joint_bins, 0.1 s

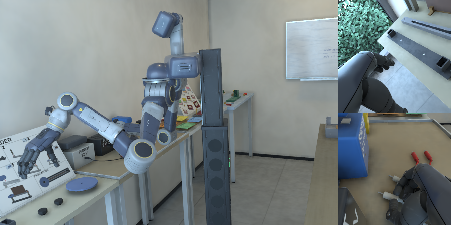R joints 16 17 1 74 -48 -84 130, 447 -485 -1, 39 -38 -84, -69 -72 1, 0, tips 18 34 106, 19 56 108, 6 43 69, -10 40 62, -21 40 55. L joints 79 58 -56 102 29 -98 47, 444 511 242, 7 0 -100, -58 -81 -4, 96, tips 15 12 123, 21 -106 124, 4 -106 125, -13 -107 122, -28 -104 102. Torso joints 590. Base. Camera -167 1441 610, 17 -96 -20, -98 -16 -7

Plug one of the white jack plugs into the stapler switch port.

129 127 129 136 130 127 120 1 128 128 128 128 128 128 128 128 126 128 128 127 128 129 127 128 128 128 128 128 128 128 255 128 128 128 128 128 128 128 128 128 128 128 128 128 128 128 128 128 128 128
